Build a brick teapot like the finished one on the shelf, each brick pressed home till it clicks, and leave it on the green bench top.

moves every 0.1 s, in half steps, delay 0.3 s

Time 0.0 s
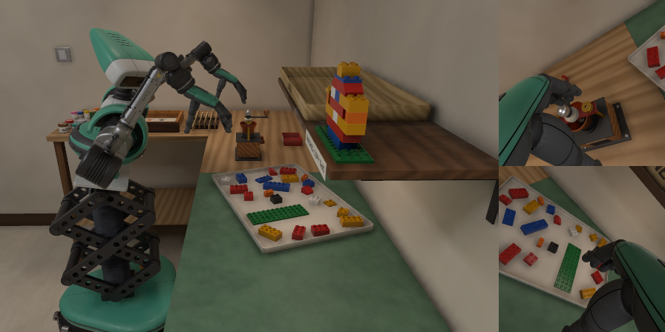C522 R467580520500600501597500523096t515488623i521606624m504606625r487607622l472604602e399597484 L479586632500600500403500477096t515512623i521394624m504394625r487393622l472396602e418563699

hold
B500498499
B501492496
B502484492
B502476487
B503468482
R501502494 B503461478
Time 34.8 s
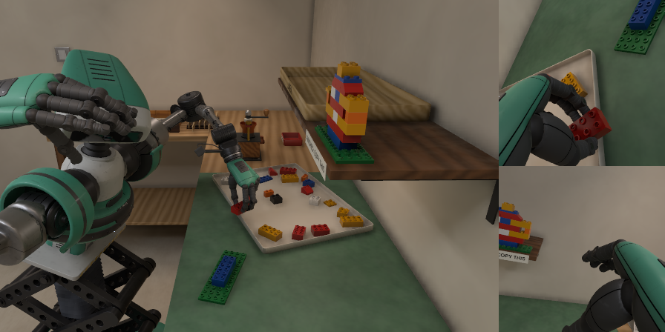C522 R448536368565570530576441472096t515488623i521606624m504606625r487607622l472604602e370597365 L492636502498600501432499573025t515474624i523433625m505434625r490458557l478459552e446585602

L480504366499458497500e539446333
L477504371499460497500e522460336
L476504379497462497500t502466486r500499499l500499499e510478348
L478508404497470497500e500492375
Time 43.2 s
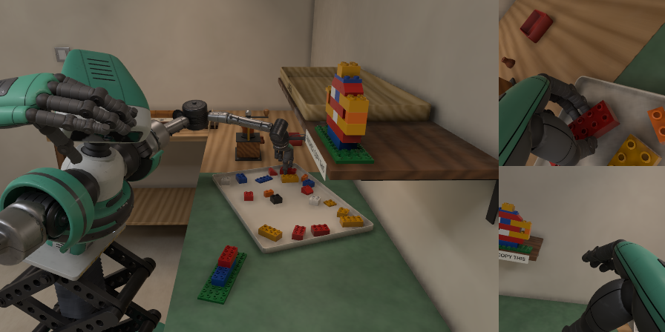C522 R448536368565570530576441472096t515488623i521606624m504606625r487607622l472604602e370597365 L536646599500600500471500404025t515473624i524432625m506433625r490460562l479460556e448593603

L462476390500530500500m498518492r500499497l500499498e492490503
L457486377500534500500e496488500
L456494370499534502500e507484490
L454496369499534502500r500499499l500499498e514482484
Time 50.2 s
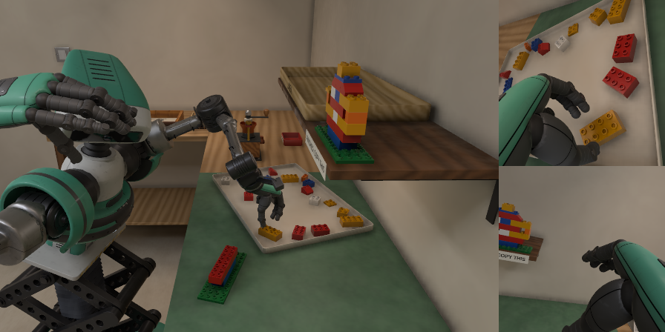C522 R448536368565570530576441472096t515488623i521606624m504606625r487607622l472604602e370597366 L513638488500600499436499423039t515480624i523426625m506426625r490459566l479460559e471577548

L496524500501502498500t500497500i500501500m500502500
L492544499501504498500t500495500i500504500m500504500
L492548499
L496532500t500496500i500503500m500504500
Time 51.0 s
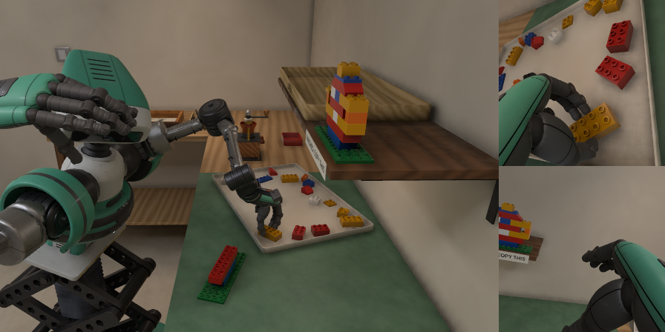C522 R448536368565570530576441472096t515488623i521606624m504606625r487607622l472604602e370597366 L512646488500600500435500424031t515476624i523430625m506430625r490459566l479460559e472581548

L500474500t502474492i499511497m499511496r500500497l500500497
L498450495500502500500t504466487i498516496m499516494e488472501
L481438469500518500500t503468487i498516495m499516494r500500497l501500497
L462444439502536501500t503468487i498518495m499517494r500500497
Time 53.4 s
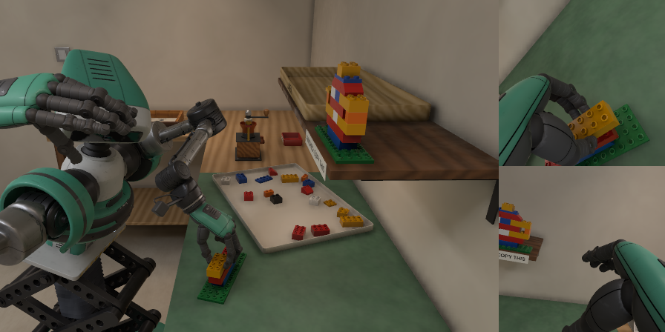C522 R448536368565570530576441472096t515488623i521606624m504606625r487607622l472604602e370597366 L480633434502600499404502526025t515472624i523432625m506432625r490457556l478458551e467575525

L499508502
L499508502
L500512500
L500520500
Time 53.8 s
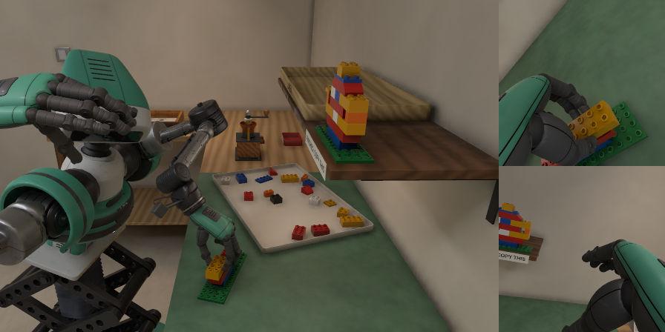C522 R448536368565570530576441472096t515488623i521606624m504606625r487607622l472604602e370597366 L480635434502600498404502530025t515472624i523432625m506432625r490457556l478458551e468576527

L499526502
L499532502
hold
L499526502
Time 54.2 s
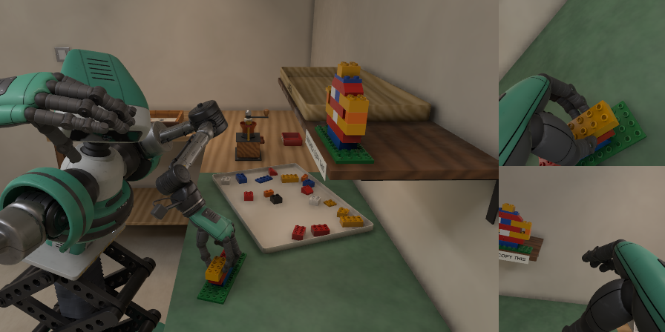C522 R447535368565570530576441472096t515488623i521606624m504606625r487607622l472604602e370597365 L480636434502600497404503529025t515472624i523432625m506432625r490457556l478458551e468576527

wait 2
L499514502t502483495i499508498m500508498
L499504502t500499500i500501500m500501500
L500500500t500501500i500499500m500499500
L500494500t500501500i500499500m500499500
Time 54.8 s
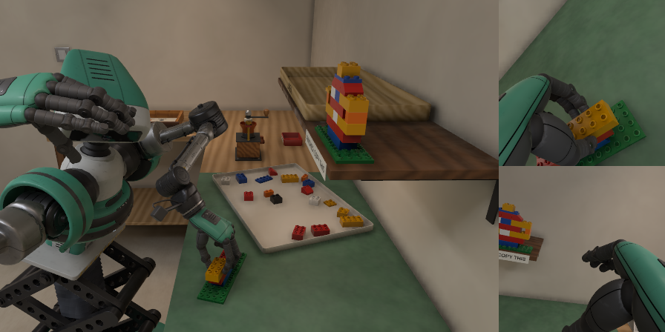C522 R447536368565570530576441472096t515488623i521606624m504606625r487607622l472604602e370597365 L480637434503600497404503529025t515472624i523432625m506432624r490457556l478458551e468577527

L499472502t500501500i500498500m500498500e493484501
L504448506500498500500t500502500i500497500m500498500e491474511
L526448534500486500500t500507500i500495500m500495500r500501502l501502502e497476531
L553466568502472501500t500506500i500497500m500496500r500502506l500501503e505486551
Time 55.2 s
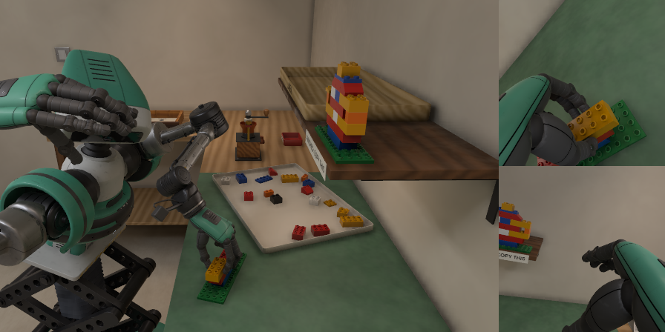C522 R448536368565570530576441472096t515488623i521606624m504606625r487607622l472604602e371597365 L480637434502600498404502529029t515475624i523430625m506431625r490457556l478458551e468577527

L573488597502462501500t500504500i500499500m500498500l501502506e510494564
L581502607502458501500r500501503l500500504e510498570
L582510610502458501500m500500501r500500502l500500502e508502570
L582512610502458501500r500500502l500500502e506506569
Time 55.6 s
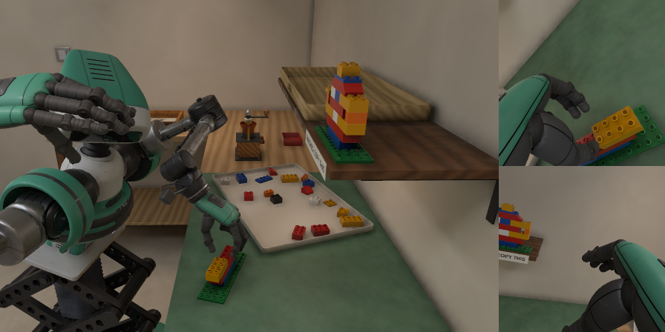C522 R448536368565570530576441472096t515488623i521606624m504606625r487607622l472604602e370597366 L485628441502600498402502521039t515480624i523425625m506426625r490459559l478459553e467573532

L582512610502456501500t500499500e505510562
L582514610502456501500r500500502e502510558
L582514610503456499500r500500502l500500501e501512551
L585512609501458498500r500500502e500514548
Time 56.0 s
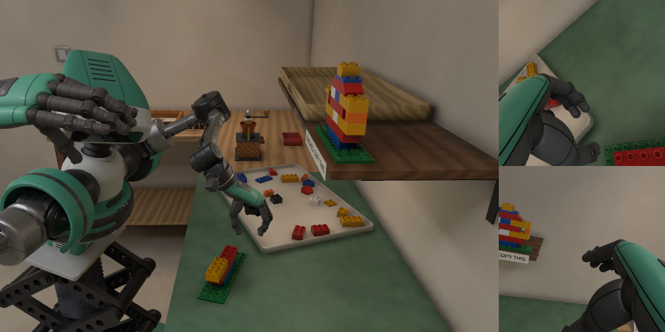C522 R448536368565570530576441472096t515488623i521606624m504606625r487607622l472604602e371597366 L501629463501600499400501492040t515481624i523426625m506425625r490460563l478460557e469573546

L583512608500458500500e500516544
L582510610500456500500l501501501e500518538
L582510610502456501500e501516527
L582512610502458501500e501516522
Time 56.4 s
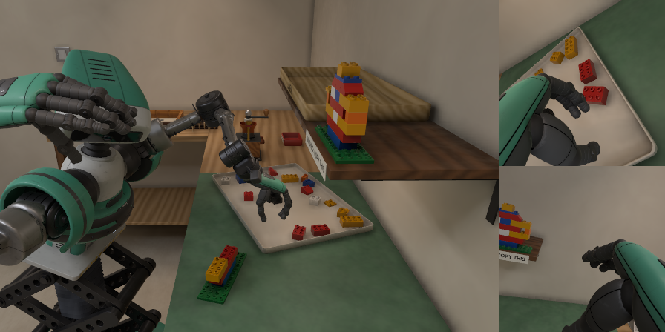C522 R448536368565570530576441472096t515488623i521606624m504606625r487607622l472604602e371597365 L517632486501600500408501462040t515480624i523426625m506425626r490460565l478460559e469576558

L582510610502458501500e504514511
L582510610503456499500
L580508604501458498500
L574512597501462498500
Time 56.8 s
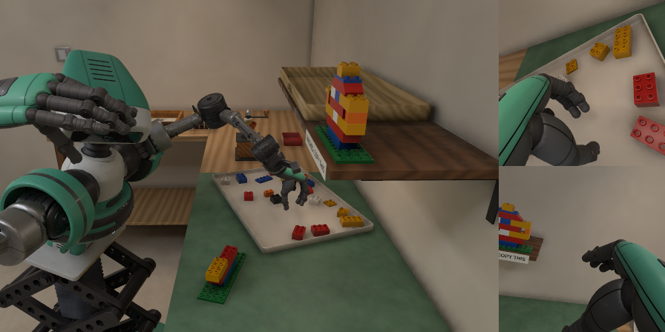C522 R448536368565570530576441472096t515488623i521606624m504606625r487607622l472604602e371597366 L534634508500600500423500436040t515480624i523426625m506425626r490460566l479461560e469579564

L562510581501468498500
L545510560501476498500
L525506531501486498500
hold
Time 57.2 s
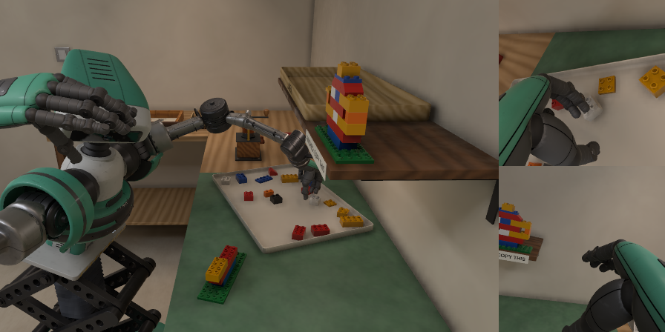C522 R448536368565570530576441472096t515488623i521606624m504606625r487607622l472604602e370597365 L549636530499600500445499416040t515480624i523426625m506425626r490460566l479461560e471584564

L501498498
hold
hold
L506510492500510500500t500498500m500502499
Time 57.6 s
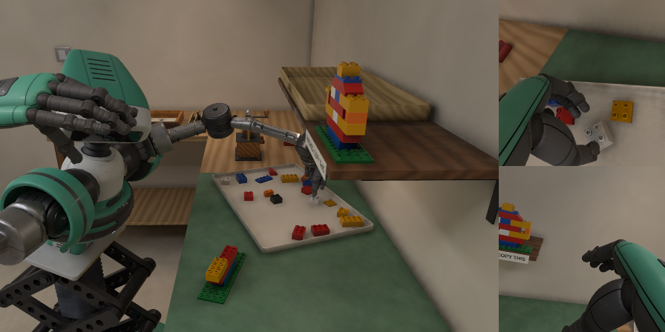C522 R448536368565570530576441472096t515488623i521606624m504606625r487607622l472604602e370597366 L556638538500600500455500411040t515480624i523426625m506425626r490460566l479461560e472587562

L510520483500516500500t500492499i500503500m500504499r500500499l500500499e502504495
L509524484500514500500t500498500i500501500m500502500r499500500l500499500e502504495
L503522493t500493499i500504500m500504500r500500498l500500499
L500524500t500504500i501500500m500499500r500500501l500500501
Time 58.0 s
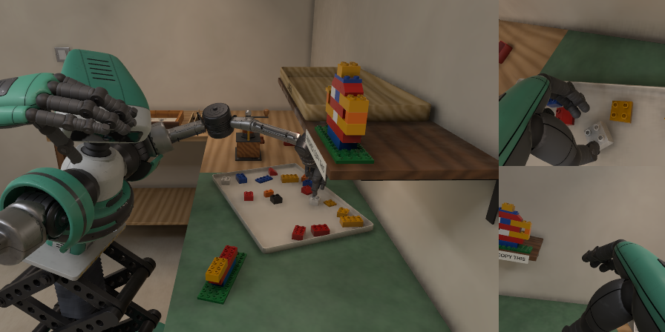C522 R448536368565570530576441472096t515488623i521606624m504606625r487607622l472604602e370597366 L556638538500600500453500412039t515480624i523426625m506426625r490460566l479461560e472587562

L499526502
L499518502t500505501i500499500r500500501
hold
hold
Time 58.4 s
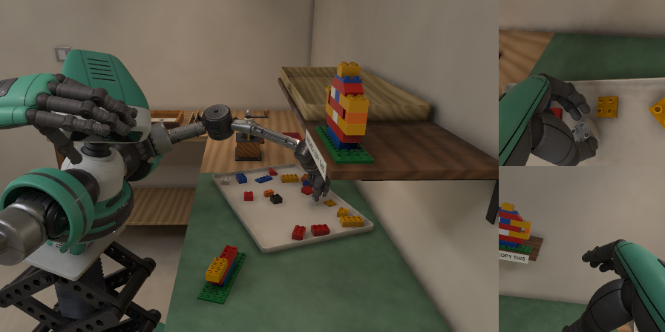C522 R448536368565570530576441472096t515488623i521606624m504606625r487607622l472604602e370597365 L557643536500600500448500415030t515474624i524429625m506430625r490460565l479461559e473588561

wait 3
Lt500494500i500504500m500504500
hold
Lt500494500i500504500m500504500
Lt500495500i500505500m500504500
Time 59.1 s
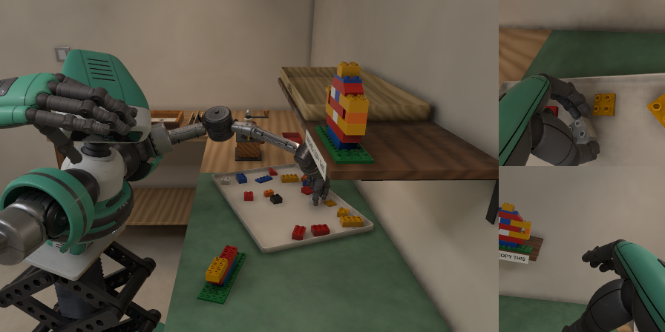C522 R448536368565570530576441472096t515488623i521606624m504606625r487607622l472604602e370597366 L557646536500600500448500415037t515479625i524428625m506427625r490460566l479461560e473589561

Lt500500499m500499500
Li500505500m500499500
Lt500501500i500505500
Li500505500
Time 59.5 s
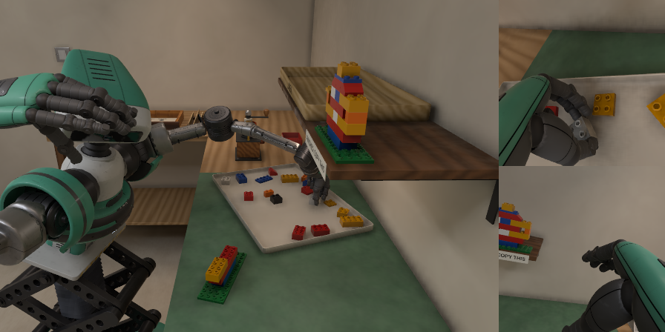C522 R448536368565570530576441472096t515488623i521606624m504606625r487607622l472604602e370597365 L557646536500600500448500415027t515474625i524433625m506431625r490460566l479461560e473589561

Li500505500
Li500505500
Li500505500
Li500505500
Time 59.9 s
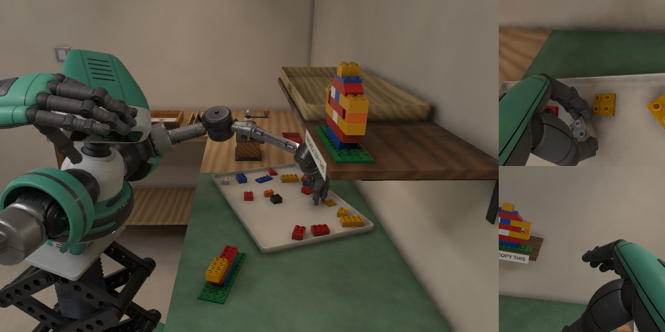C522 R448536368565570530576441472096t515488623i521606624m504606625r487607622l472604602e370597365 L557646536500600500448500415026t515475625i524439625m506430625r490460566l479461560e473589561

Li500505500
Lt500492498i499502499m500503499l500500499
Lt501480494i498507496m499509497r500500497l500500498
Lt500498500i500501500m500501500r500500499l501500500
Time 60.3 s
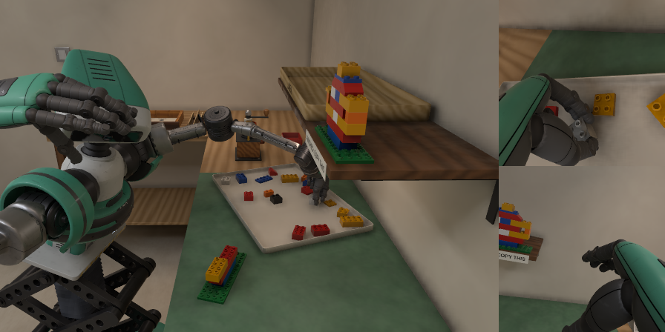C522 R448536368565570530576441472096t515488623i521606624m504606625r487607622l472604602e370597365 L557646536500600500448500415023t515475625i524445626m506430625r490460566l479461560e473589561

Lt500489498i499505499m500508498r500500499l501500499
Lt501479493i498509497m500514495r500499498l500500498
Lt503470488i497513494m499517493r500500497l500500497
Li498510495m499518493r500500497
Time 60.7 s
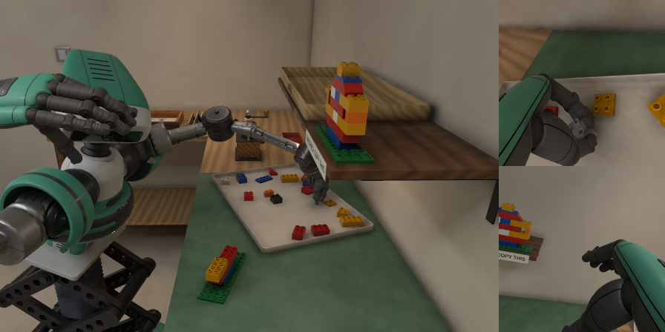C522 R448536368565570530576441472096t515488623i521606624m504606625r487607622l472604602e370597365 L557646536500600500448500415016t516471624i523450624m506429625r490460564l479461559e473589561

L500484500t501479493i499504499m500517494r500500497l501499498
L500458500t500482494i499500500r500500497l501499498
L485444480500508500500l501499498
Re500502500 L455450449500522500500r500499497l500500498e485464518
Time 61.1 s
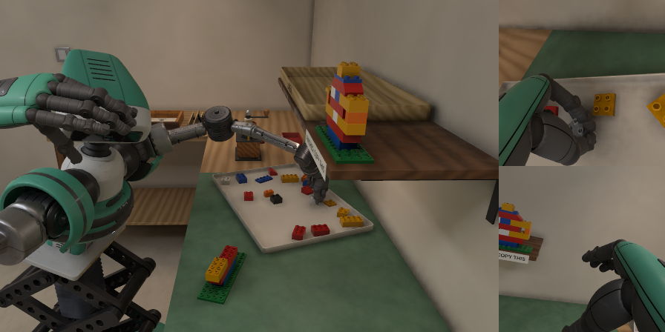C522 R448536368565570530576441472096t515488623i521606624m504606625r487607622l472604602e370597365 L557646536500600500448500415010t516468623i523456622m505429625r490459562l479461557e473589561

L430466418500534500500e482466525
L415478402500540500500t501482494r500499498l500500498e484470521
L409490395499544502500t502479492i499502499m499519492r499499498l500499498e489476510
L408494392499546502500t502476491i499503499m499521492e490478502
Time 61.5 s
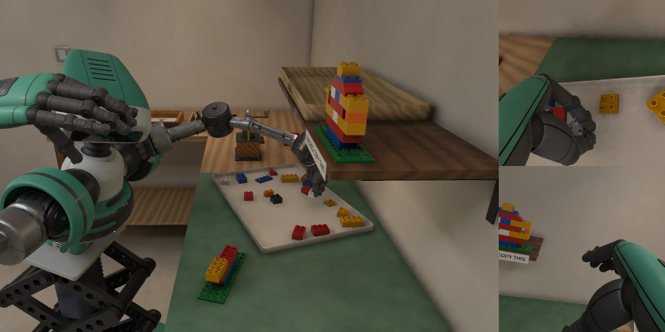C522 R448536368565570530576441472096t515488623i521606624m504606625r487607622l472604602e370597365 L554637531500600500443500418011t515468624i522456622m506428626r490459559l479460554e472585563

L408494392499546502500t502473489i498505498m499522491r499499499e495482491
L410486393500544500500m500522491r500499499l500499499e497482483
L411478391498544499500t502473489i498505498m500523491e497480477
L406484392499544502500e501486470
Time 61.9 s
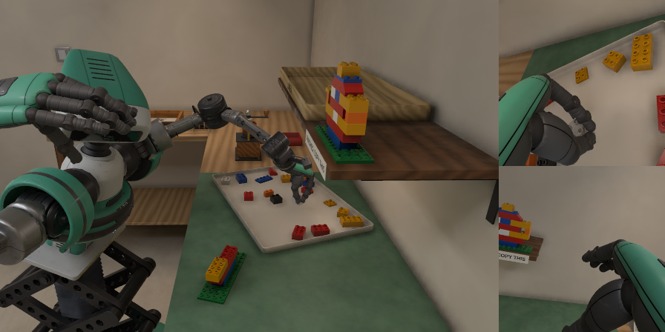C522 R448536368565570530576441472096t515488623i521606624m504606625r487607622l472604602e370597365 L537634511501600500421501439011t515468623i522456623m505428626r490458556l478459551e469579566

L408484392499544502500e500482462
L408488392499544502500e500484456
L408486392497546501500e500486452
L410486393498546499500t502476490i500504498m502522491e499488449
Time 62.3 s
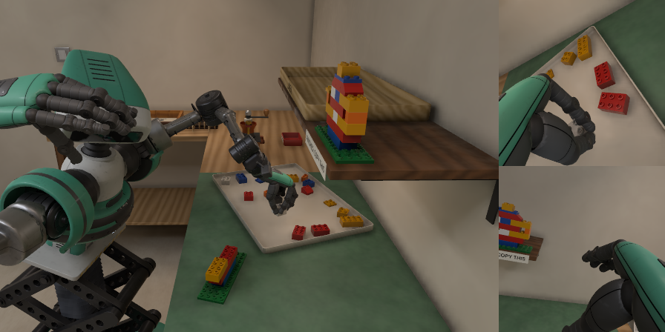C522 R448536368565570530576441472096t515488623i521606624m504606625r487607622l472604602e371597365 L519631489502600500406502466010t515468624i521456623m504428626r490457556l478458551e468576561

L411486396498544499500t502474490m501523491e498490442
L412488399500542500500t502473489i499505498m501524490e496492437
L422492410499538502500i499503499e495496443
L440500429497530501500e497500454
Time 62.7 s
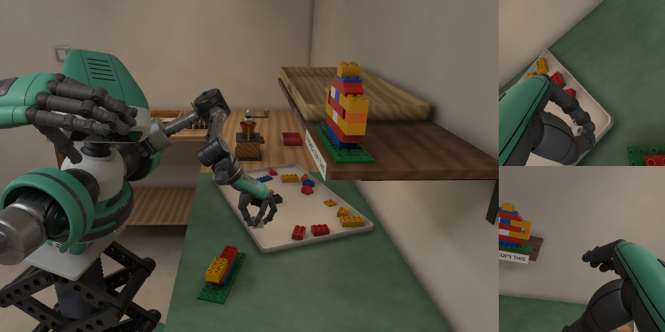C522 R448536368565570530576441472096t515488623i521606624m504606625r487607622l472604602e370597365 L501628466502600499400502497010t515468624i521456623m505428626r490457556l478458551e468572551

L462504454497520501500
L483502479
hold
hold
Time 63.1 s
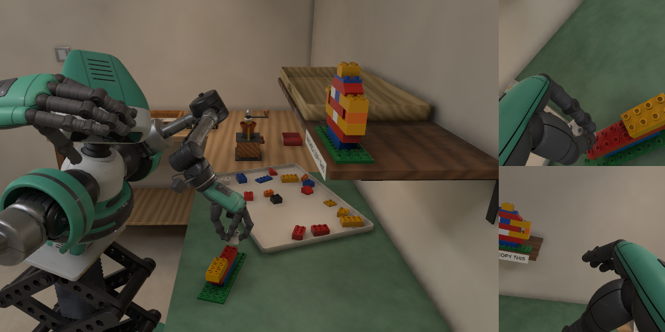C522 R448536368565570530576441472096t515488623i521606624m504606625r487607622l472604602e371597365 L485627448502600499403502523010t515468624i522457623m508428626r490457556l478458551e468571539

hold
L500512500500506500500
L498526499500510500500
L498532499500508500500
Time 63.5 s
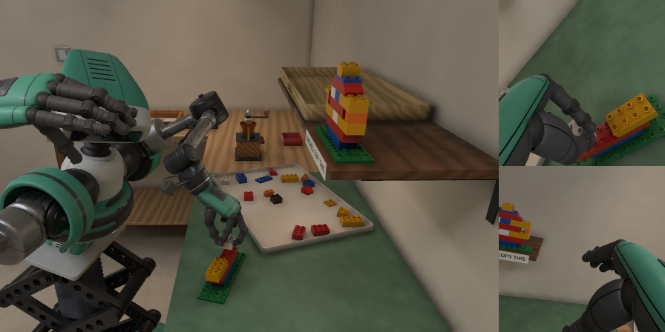C522 R448536368565570530576441472096t515488623i521606624m504606625r487607622l472604602e370597365 L483627445501600499404502527010t515468624i522457623m508428626r490457556l478458551e468572537

L499528497i499501499m498524489
L499520497
L499512497
L498508499t502475491i500501500m498523490
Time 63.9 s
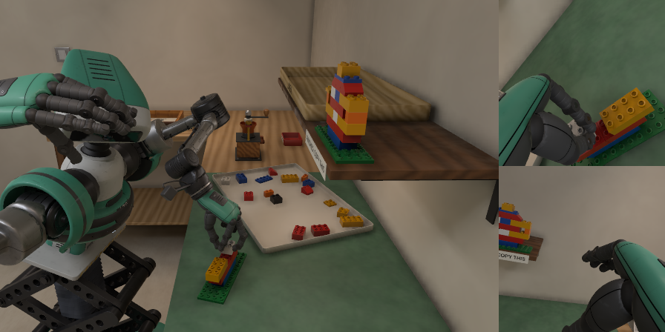C522 R448536368565570530576441472096t515488623i521606624m504606625r487607622l472604602e370597365 L483631445501600499405502531010t515468624i522457623m508428626r490457556l478458551e469574538

L499508502t502481494i501497502m498521492
L499512502i501498501
L499518502t502478492i500500499m499522491
L499524502t502475490i499503498m499523490
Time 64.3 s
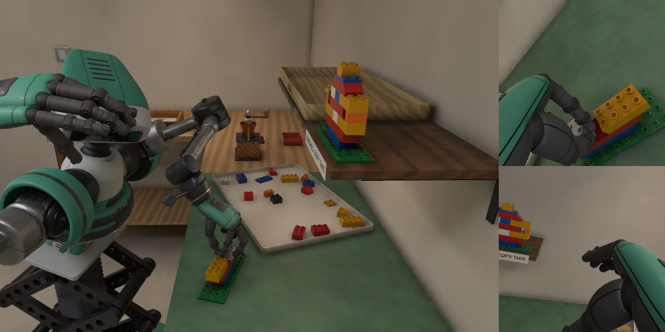C522 R448536368565570530576441472096t515488623i521606624m504606625r487607622l472604602e370597365 L483634444501600498405502531011t514468624i522456623m507428626r490457556l478458551e469575537

L499528502t502472489i499503498m499524490
L498528504t503471487i497509495m499519494
hold
Li498507496
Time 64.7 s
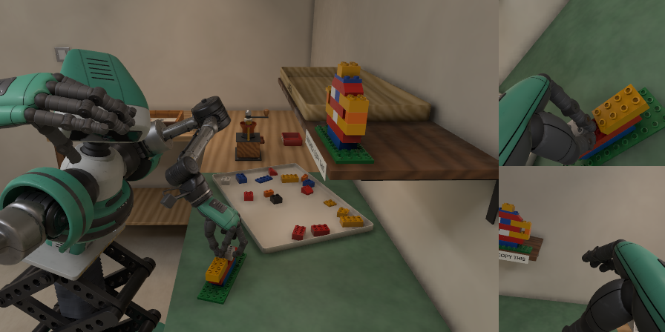C522 R447536368565570530576441472096t515488623i521606624m504606625r487607622l472604602e370597365 L483635444502600498405503531010t515468624i522456623m506429625r490457556l478458551e470576537

hold
hold
Lt505472489i501494503
Li501494503
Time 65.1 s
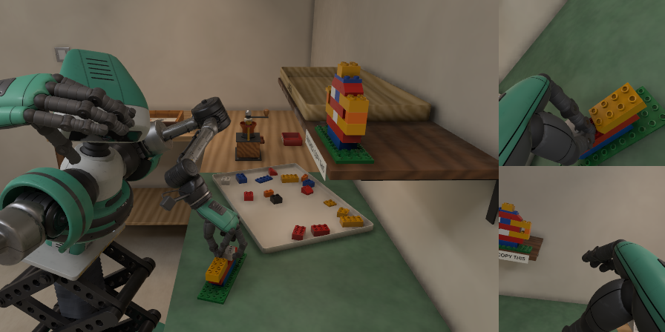C522 R447536368565570530576441472096t515488623i521606624m504606625r487607622l472604602e370597365 L483636444502600498405503531008t514467623i520460621m506427625r490457556l478458551e470576537

hold
Li502494502
Lt504475489i501494502
hold
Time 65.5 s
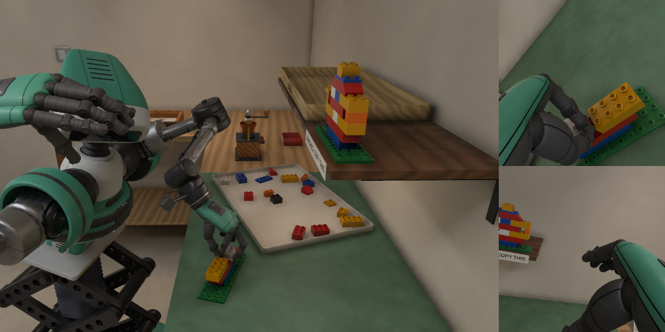C522 R447536368565570530576441472096t515488623i521606624m504606625r487607622l472604602e370597365 L482636444502600498405503532008t514465623i520459622m506426626r490457556l478458551e470576537

L505516504i499494502
hold
L505516504501500503500
hold
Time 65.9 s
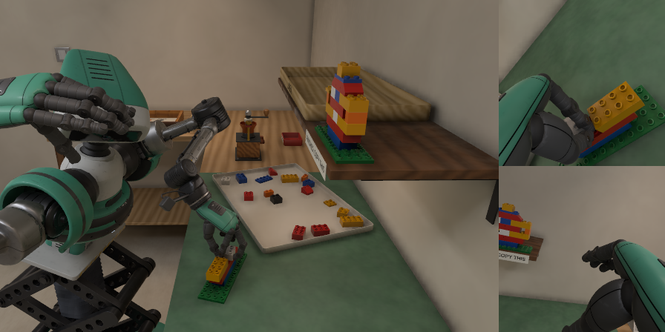C522 R447536368565570530576441472096t515488623i521606624m504606625r487607622l472604602e370597365 L482636444502600498405503532008t515464622i521456623m505425626r490457556l478458551e470576537

hold
L503508503e499498502
L501498503e497494501
L502488501e497492503
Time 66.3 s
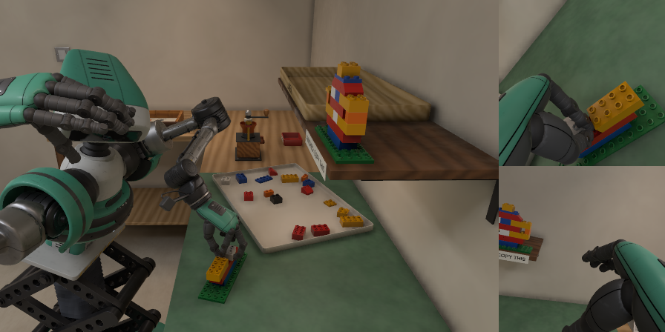C522 R447536368565570530576441472096t515488623i521606624m504606625r487607622l472604602e370597365 L482636444502600498405503532009t514464622i520455624m505425626r490457556l478458551e470576537

L502478501e497492503
L502462501e493484506
L508452497
L536460483
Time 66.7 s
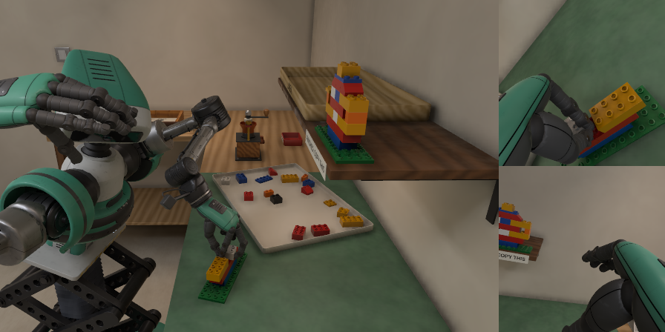C522 R448536368565570530576441472096t515488623i521606624m504606625r487607622l472604602e371597366 L483635444501600499405502532009t514463622i520454624m505424627r490457556l478458551e469575537

L564480470502500501500
L583510463
L583536463502500501500
L568562472e509538467
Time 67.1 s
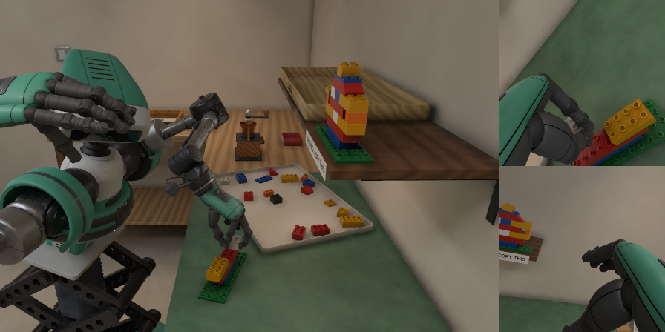C522 R447535368565570530576441472096t515488623i521606624m504606625r487607622l472604602e370597366 L487627442501600499405502532009t514463622i520454624m505424627r490457556l478458551e468573537

L549576478500500500500e508540473
L533574484e506534481
L523560488
L511540494
